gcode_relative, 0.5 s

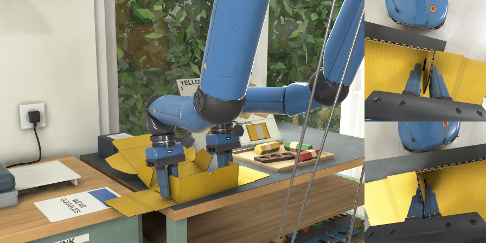R 452 -101 887, -18 1 -98, 4 100 1, 7. L 458 108 883, -18 1 -98, 4 100 0, 21. Base. Camera -389 766 1283, 76 -63 -19, -64 -77 -1

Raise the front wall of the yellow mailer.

T1 G91 G1 X0.0 Y0.0 Z0.0 A0.0 B0.0 C0.0 S6.6
T2 G91 G1 X3.9 Y0.2 Z1.5 A-0.2 B-4.8 C0.0 S38.0
